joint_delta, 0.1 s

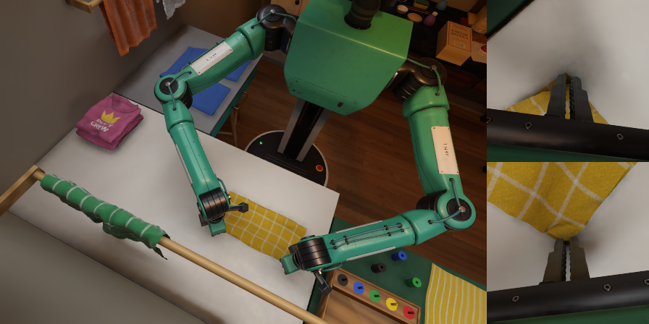R joints 75 29 -88 80 -103 82 -84, 668 -155 799, 1 0 -100, 71 70 0, 6. L joints 77 27 -91 78 80 -81 97, 669 134 799, -1 -1 -100, 71 -70 0, 6. Torso joints 598. Base. Camera 871 -35 1664, -48 -14 -87, -42 90 9

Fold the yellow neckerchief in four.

R505506501502505504481502 L504498502493504496485502
